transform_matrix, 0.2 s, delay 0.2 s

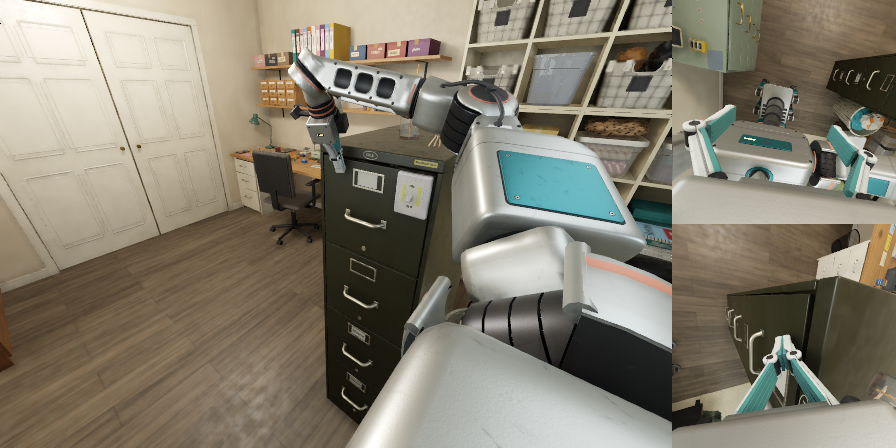R 555 -662 266, 9 -49 -87, 29 -82 50, 0. L 343 -24 515, 0 0 -100, 0 -100 0, 144. Camera 98 -70 469, 55 -69 -46, -78 -62 0
right matrix: 0.951 0.295 0.089 0.555 0.299 -0.817 -0.492 -0.662 -0.073 0.495 -0.866 0.266; gripper: 0.000
left matrix: 1.000 0.001 0.000 0.343 0.001 -1.000 -0.002 -0.024 0.000 0.002 -1.000 0.515; gripper: 0.144

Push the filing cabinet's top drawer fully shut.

right matrix: 0.951 0.296 0.088 0.555 0.298 -0.811 -0.503 -0.648 -0.077 0.504 -0.860 0.273; gripper: 0.017
left matrix: 1.000 0.001 0.000 0.342 0.001 -1.000 -0.001 -0.026 0.000 0.001 -1.000 0.515
